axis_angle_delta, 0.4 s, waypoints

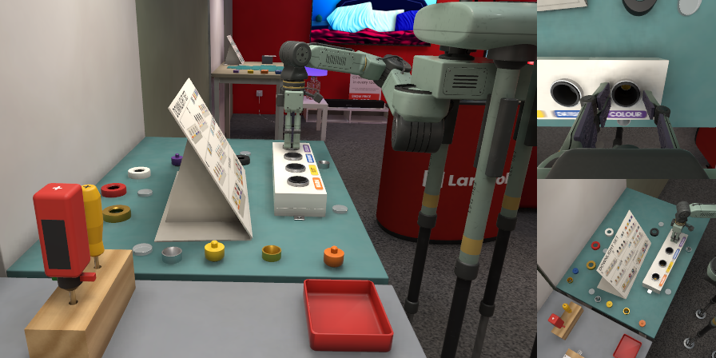R 527 -190 83, 0 0 -100, 0 -100 0, 53. Base. Camera 607 1075 413, -1 -94 -34, -100 0 3

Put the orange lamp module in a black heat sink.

position: 0.0 1.1 1.4; gripper: 5.0
base: 0.0 0.0 0.0
